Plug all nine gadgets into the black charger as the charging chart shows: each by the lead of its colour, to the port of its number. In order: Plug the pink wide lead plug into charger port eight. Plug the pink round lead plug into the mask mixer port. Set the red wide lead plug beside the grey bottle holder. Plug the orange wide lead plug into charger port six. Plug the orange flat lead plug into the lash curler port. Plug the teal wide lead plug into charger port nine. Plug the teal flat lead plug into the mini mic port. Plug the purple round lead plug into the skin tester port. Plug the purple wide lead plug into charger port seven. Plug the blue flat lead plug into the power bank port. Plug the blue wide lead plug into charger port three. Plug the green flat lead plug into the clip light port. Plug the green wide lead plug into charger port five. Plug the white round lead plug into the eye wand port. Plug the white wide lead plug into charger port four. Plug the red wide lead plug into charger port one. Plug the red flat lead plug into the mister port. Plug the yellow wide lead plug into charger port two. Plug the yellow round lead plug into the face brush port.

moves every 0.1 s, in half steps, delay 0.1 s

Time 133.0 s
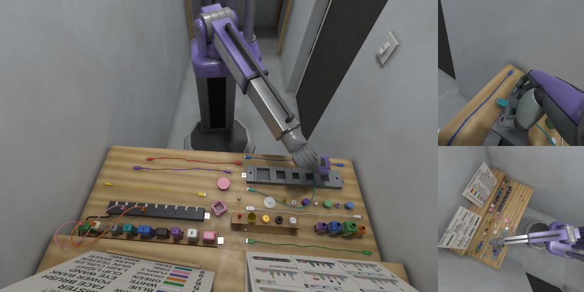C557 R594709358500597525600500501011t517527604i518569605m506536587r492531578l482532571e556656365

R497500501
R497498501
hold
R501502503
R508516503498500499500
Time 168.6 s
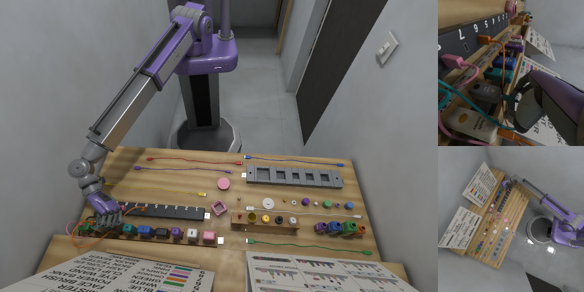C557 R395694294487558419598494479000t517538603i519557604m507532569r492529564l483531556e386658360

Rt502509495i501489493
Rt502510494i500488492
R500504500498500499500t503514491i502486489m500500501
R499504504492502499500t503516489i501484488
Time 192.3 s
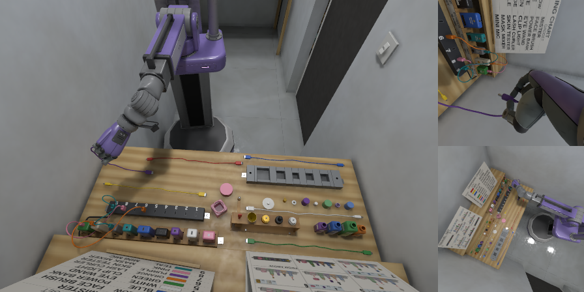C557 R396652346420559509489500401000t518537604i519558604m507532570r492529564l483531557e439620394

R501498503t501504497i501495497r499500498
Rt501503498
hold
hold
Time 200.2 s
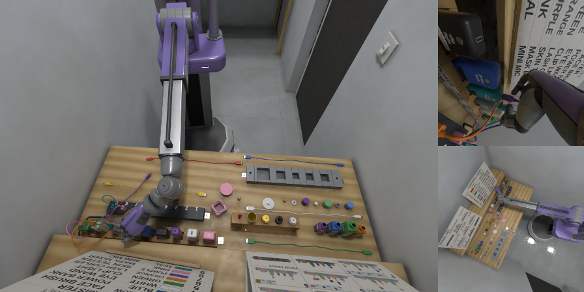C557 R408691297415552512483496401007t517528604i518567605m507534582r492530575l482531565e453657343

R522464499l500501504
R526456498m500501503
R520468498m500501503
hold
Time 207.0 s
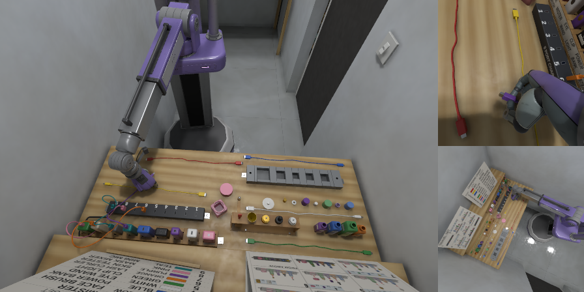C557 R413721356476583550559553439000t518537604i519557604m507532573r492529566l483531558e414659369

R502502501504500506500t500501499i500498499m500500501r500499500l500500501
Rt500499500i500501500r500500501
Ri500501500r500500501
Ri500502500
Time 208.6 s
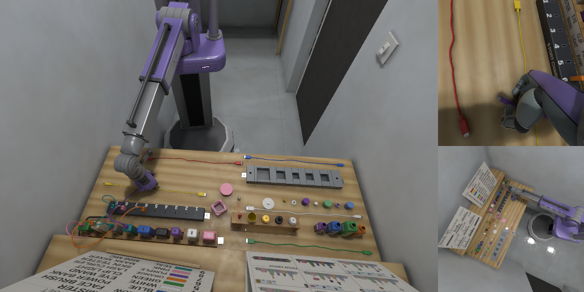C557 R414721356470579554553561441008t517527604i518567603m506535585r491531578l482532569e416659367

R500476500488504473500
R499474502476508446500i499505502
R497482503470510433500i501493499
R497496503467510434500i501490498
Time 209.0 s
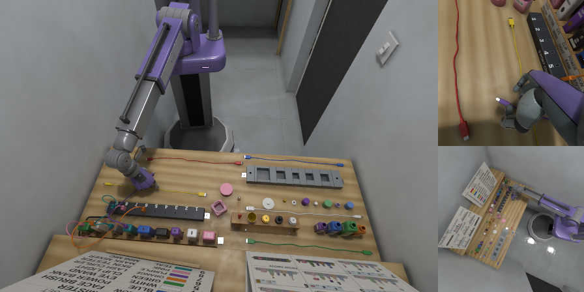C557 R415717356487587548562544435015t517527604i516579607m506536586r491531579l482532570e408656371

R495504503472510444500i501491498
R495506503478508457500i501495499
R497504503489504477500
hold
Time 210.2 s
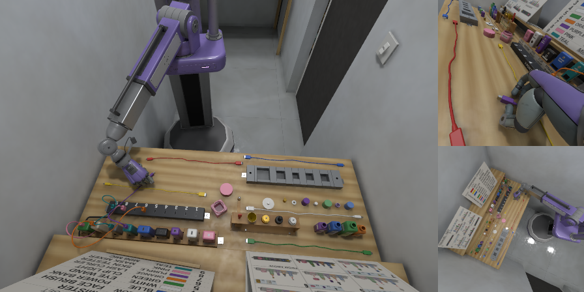C557 R413722357520597516564499423008t517527603i518566604m507536586r491531577l482532569e393666389

R500512500499500502500i500498500
Rt500504500i500495500
R499504502t500505500
Ri501496500
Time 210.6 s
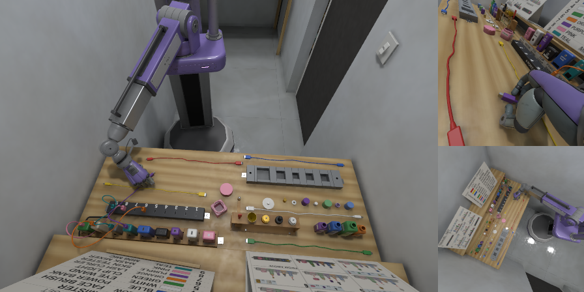C557 R413724357519597515564499423006t518529604i518564605m507536587r491531578l481532571e394668390

Ri501495499
Rt500502500
R502502501t500502500i501495499
Rt499503501i500496499
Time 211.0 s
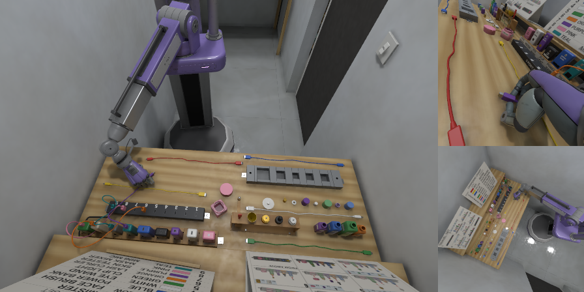C557 R413724357519597515564500423000t518532603i519559604m507536587r491531578l481532571e394669390

Rt499504501i500496499
Rt500501501i500499500
Rt500502499i500498498m500500499r500500499l501500499
Rt500504498i501495497m500498496r500499496l502500497
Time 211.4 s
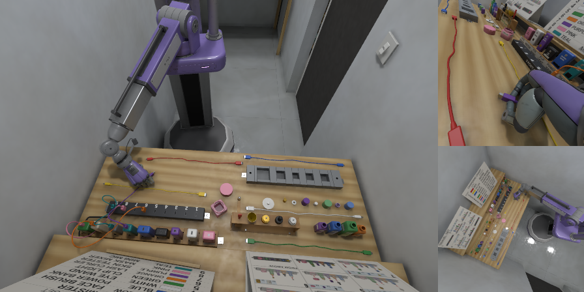C557 R413724357519597515564500423000t518535604i519557604m507536587r491531578l481532571e394669390

Rt500505498i501494496l502499496
Rm500498496r500499496l502499496
Rt500505498i502493496m500498496r500499496l502499496
Rm500498496r500499496l501500496
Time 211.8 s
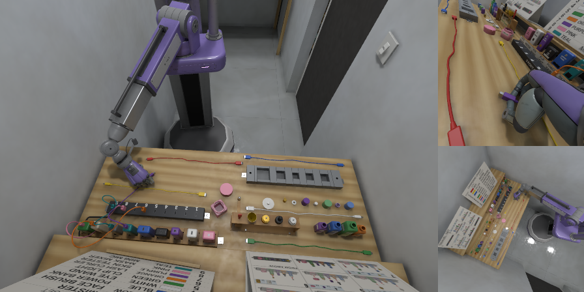C557 R413724357519597515564500423000t518536603i519557603m507534583r491530575l483531566e394669390

Ri501493496m500499496r500499496l501499496
Rm500499496r500499496l501500496
Rm500499496r500499496l501500496
R499496502504496506500m500499496r500499496
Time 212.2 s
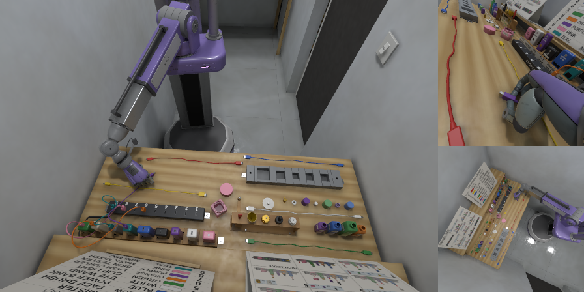C557 R413724357519597515564500423000t518537603i519557603m507533578r492529571l483530561e394669390

R499492502510490514500m500499496r500499496l500500498
R497486503515484524500t499503497i501494497m500500496r500500496l500501498
R494482504519480532500t499501498i501496498l500501499
R494484506522478535500m500501499r500501498l500501502
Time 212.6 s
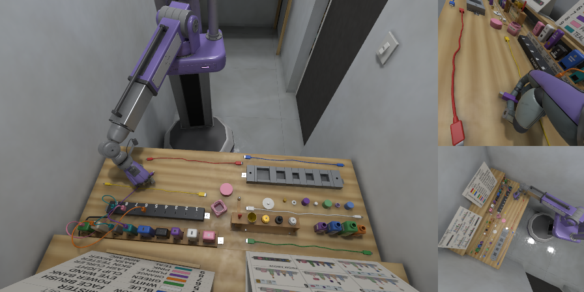C557 R412723358504597524569514429000t518537604i519557604m507532573r492528566l483531557e397665386

R494490506522476535500i501495497m500501501
R491494508520476534500t500502498i501494497m500501500
R491500509520478534500t500503498m500500499r500500498l501500500
R491506509519480532500t500504497i501493496m500500498r500500497
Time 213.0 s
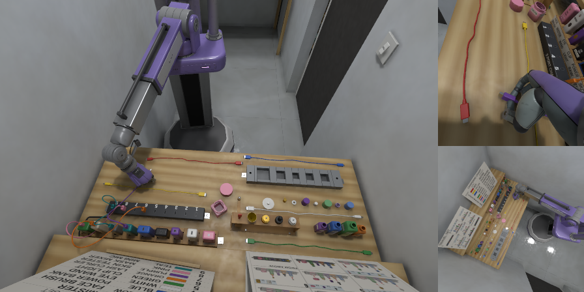C557 R409721359475590537573542446000t518536604i519557604m507533572r492529566l483531558e406659377

R491508508518482527500l501500499
R494508506513488519500t500504497
R496504505507494511500t500503498i501495497
Rt500501499i500498499r499500500
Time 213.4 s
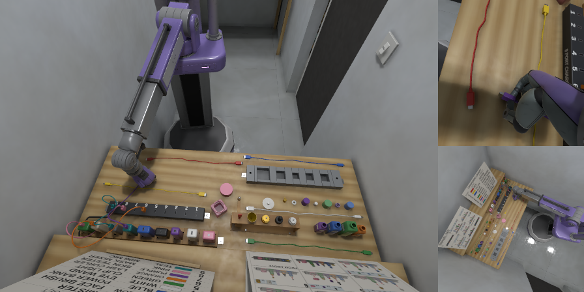C557 R407722361456579542569560459000t518537604i519557604m507533571r492529564l483531557e414660372

R497504503501498503500t500499500i500501500r500500501l500500501
hold
Rt500499500i500501500
Rt500499500i500501500
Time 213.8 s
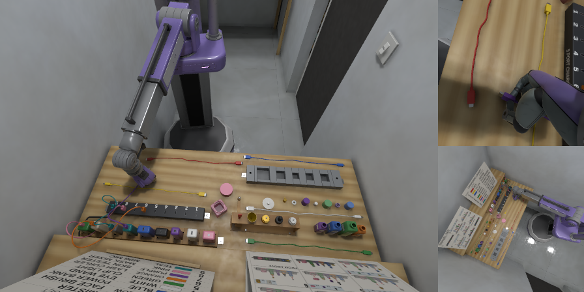C557 R407722361455579542569561460000t518536604i519558604m507533571r492529566l483531557e414660372

Rt500496500i499503500
Rt500492500i499509501m500500504r500500503l500500502
R499504502t499489500i498514501m500500507l500500508
Rt500493501i498515501m500502511r499502509l500500505
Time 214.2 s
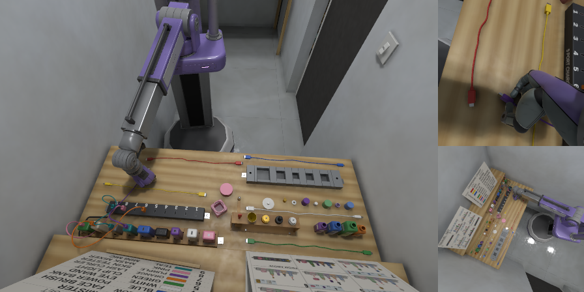C557 R407722361455579542569560460000t518532604i519559604m507532571r492529566l483531558e414660372

Rt499498500i498514501m500502509l500501508
R502506501i498513502r499502506l499501505
Ri498513503m499502504r500501504l500501506
R504506499m499501503l500501502
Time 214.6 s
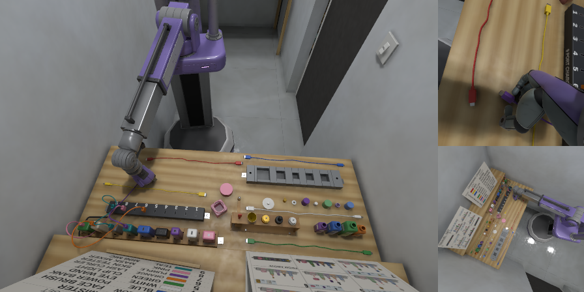C557 R406721361455579542569560460009t517526604i518566602m507534583r491531576l482532567e414659372

R507504498i498513504m499501503l500501502
R508504496m500501502l500500502
R508502494i498512505l500500502
R510502495m500501501
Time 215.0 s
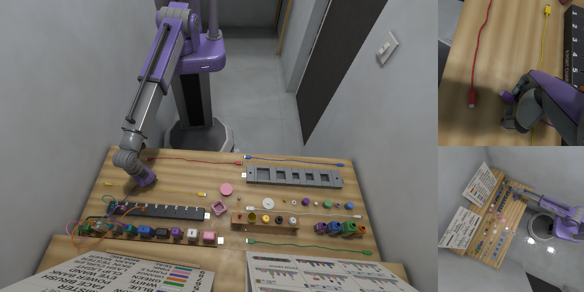C557 R407721361455579542569561460011t517526604i518568603m506536586r492531578l482532570e415659371

R509500497500500500500i497512505
R505490497496502492500
R500480500491506482500
R494478504484510465500
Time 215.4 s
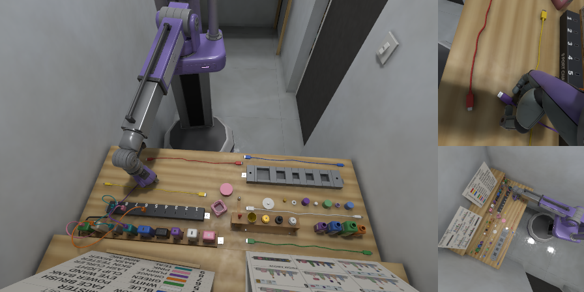C557 R409719360458581541571557458015t517526604i516576607m506536587r492531578l482532570e415658371

R489480509477514450500i500497500
R485490512473518442500i501490498
R487500513473518442500i502490497
R491506508477514454500i501493498
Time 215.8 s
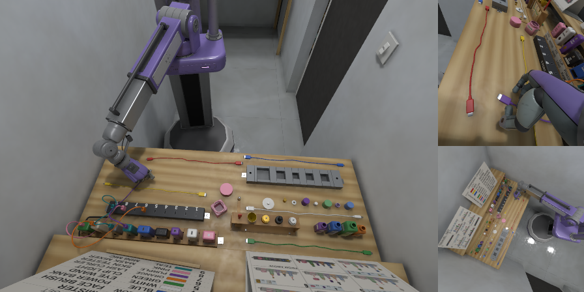C557 R408717361495596528580521444014t517526604i516574607m506536587r492531578l482532570e399657380

R494508504483508469500
R497504503491504482500
hold
hold
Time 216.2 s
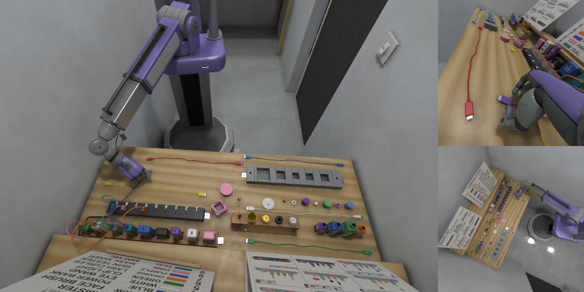C557 R408718361515597518579499439011t517526604i517570606m506536587r492531578l482532570e388663388

R500500500i500499499
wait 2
R505510497502506501500
R509520492501510503500
R508522494501508503500
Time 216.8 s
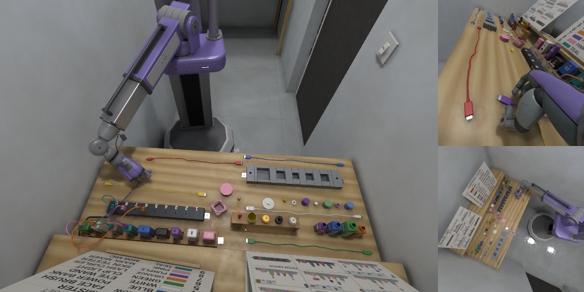C557 R408719361516597519578500437011t517526604i517569605m506536587r492531578l482532570e388664388

R503520497500504500500
R500516500
R499512502
hold
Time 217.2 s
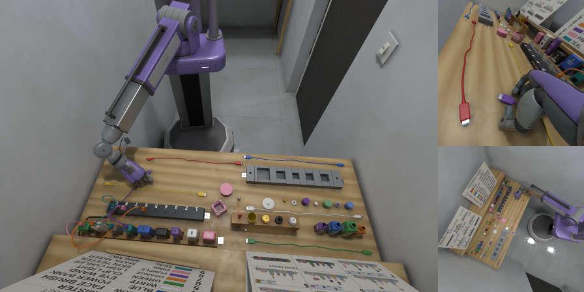C557 R409724360516597519575500434011t517526604i517569605m506536587r492531578l482532570e389668387

Ri500500501
Rt501502500i500499501
Rt501505500i501496500
hold
Rt500504500i500496500
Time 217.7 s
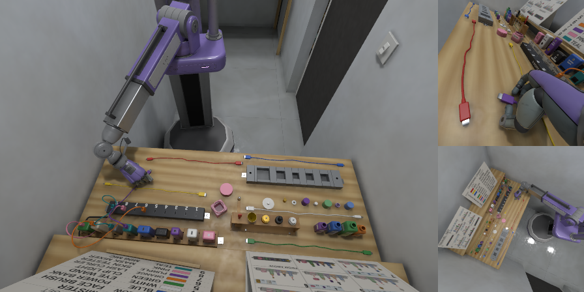C557 R409724360516597518575500434009t517528604i518568605m506536587r492531578l482532570e389669387

Ri500496500
Ri500496500
Rt500502500i501496500
Rt500503501i501496500
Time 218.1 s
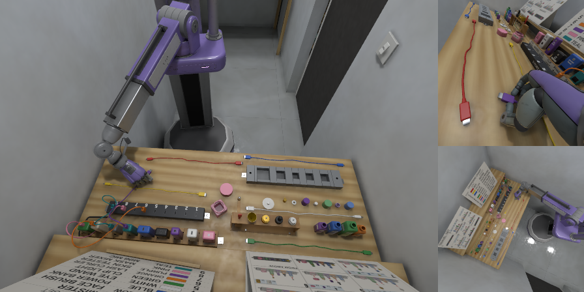C557 R409724360516597519575500434003t518531604i518563604m506536587r492531578l482532570e389669388

Rt500499500i500499500
Rt500502499i500498499m500499499r500500499l501500500
Rt500504498i500496497m500498496r500499496l501499497
Rt500506498i500495497l502499496
Rm500498496r500499496
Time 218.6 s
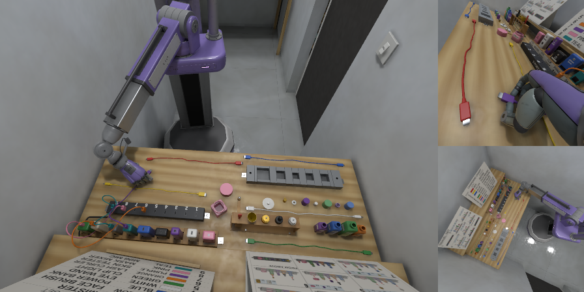C557 R409724360516597519575500434001t518532603i519561604m506536586r492531577l482532569e389669387

Rt500506498i501493497m500498496r500499496l502499496
Rm501498496r500499496l501499496
Rt500505498m501499496r500499496l501499496
Rm500499496r500499496l501499496
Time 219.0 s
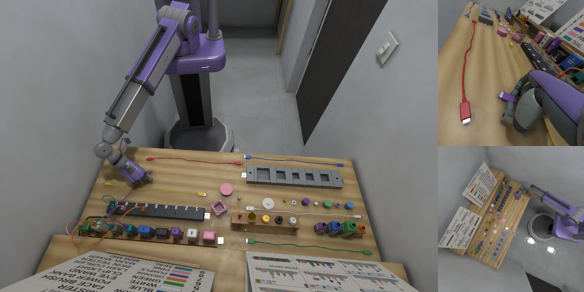C557 R409724360516597519575500434000t518533603i519561604m506533581r492530573l484531565e389669388

R502500501t500506497i502492496m500499496r500499496l501500497
R501486498t500509496i502490495m500499496r500499496
R501468496499500502500t500509495m500499496r500499496l500501499
R502440494497506509500t500506496i501493496m500500496r500500496l500501499
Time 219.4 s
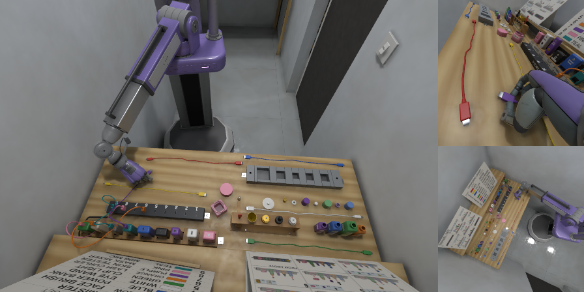C557 R409723360516597519575500434000t518534604i519561604m507532576r492528569l484530559e389668387

R501418490491514520500t500503497i501496498l500501499
R504404487487522534500m500500497l500501499
R506396481483530545500t500504497i501494497m500501498r499500497
R508402475479534550500t500505497i501492496
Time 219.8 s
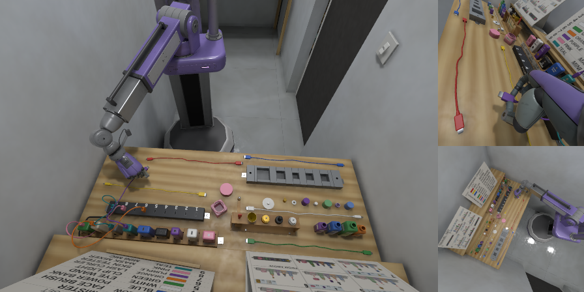C557 R409710358506599514570505429000t519534604i519561604m507532572r492528566l483531557e396651391

R508410469479536552500t499506497i501491496
R508420463480536553500t499507496i501490495r500501498
R508428456480534554500t500508495i502490495
R507438448478534554500t500509494i502489494
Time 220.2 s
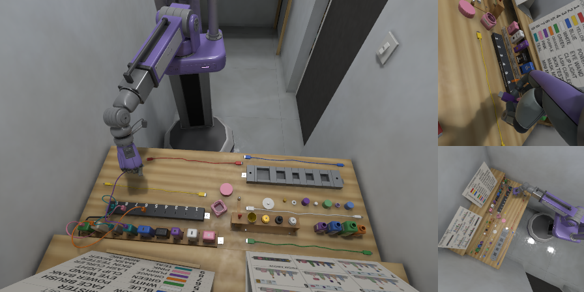C557 R409688350468595502542516411000t518534604i518561604m507533570r492528565l483531557e418633396

R506450437478534554500
R502472425478534554500
R499498415478534554500
R494534418480534553500
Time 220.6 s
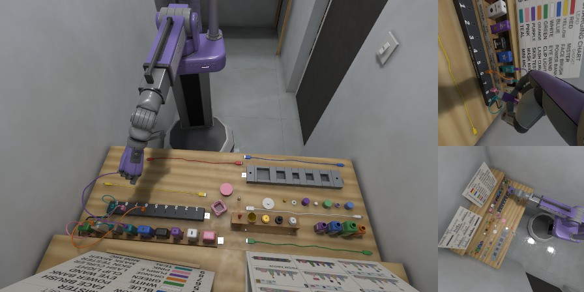C557 R409677337435576502512512401000t518534604i519561604m507533570r492529564l483531556e438632388

R489564425481532551500
R484590442484526543500
R480606460487518534500
R478600478492510518500
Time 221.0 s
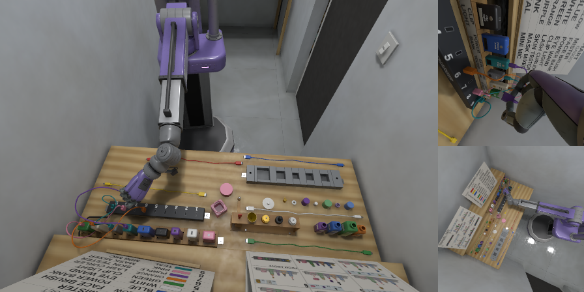C557 R407686323416553510488500401000t518534604i518561604m507533570r492529564l483531556e451655369

R479582493
R483554501499500502500t501510495
R491532501
R496514501t501507496i502491496m500500499
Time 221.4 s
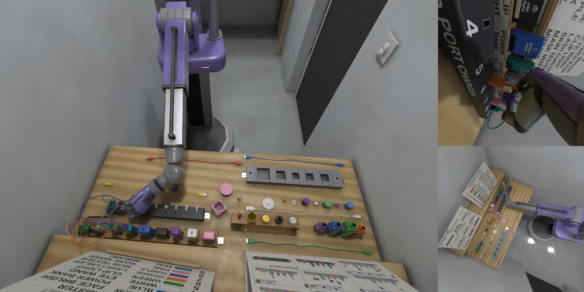C557 R402706319411543513482493402000t518534604i518561604m507533570r492529564l483531556e450674364

Rt500504497i501494497
hold
hold
hold
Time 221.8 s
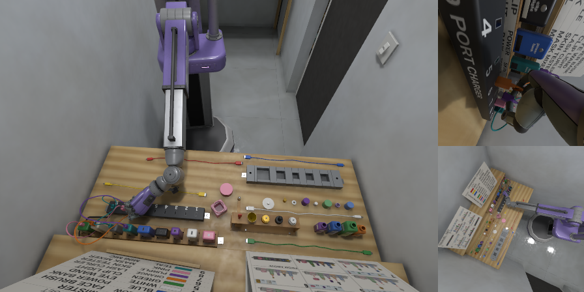C557 R402708319411543513482493402000t518534604i518561604m507533570r492529564l483531556e450676364

hold
R499504502504500499500
R497508501507500498500
R497508501
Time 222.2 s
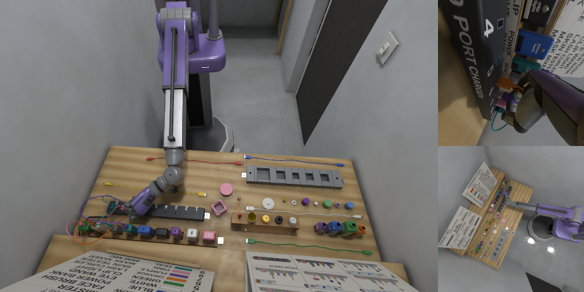C557 R402708319411543513482494402000t518534604i518561604m507533570r492529564l483531556e450676363

R497506501
R499506502
R499506502
Rt500506497i501492496
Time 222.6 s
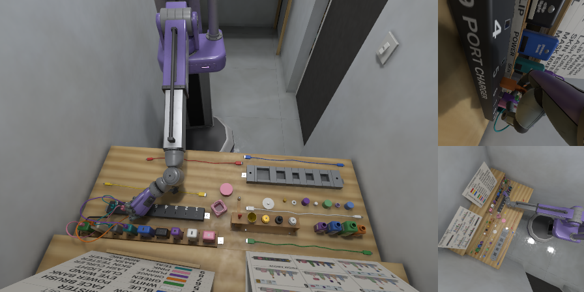C557 R402710319411544514482496402000t518534604i518561604m507533570r492529564l483531556e449677363

Rt501507497i502491496
R497502501t501508496i502490495
Rt501509495i502489494
R499502502t501512493i502487492m500500501
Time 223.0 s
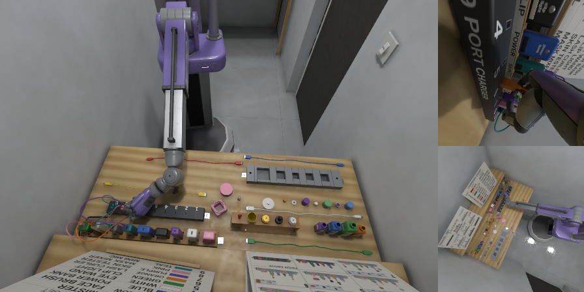C557 R402710319411544514482496402000t517534604i519561604m507533570r492529564l483531556e449677363

R503502503500498500500t502519488i504481486m500500502r500500499l501500502
R506502502501496498500t503523485i505478483m500500501
R508502501499496497500l501500501
R508504501499496497500m500500499
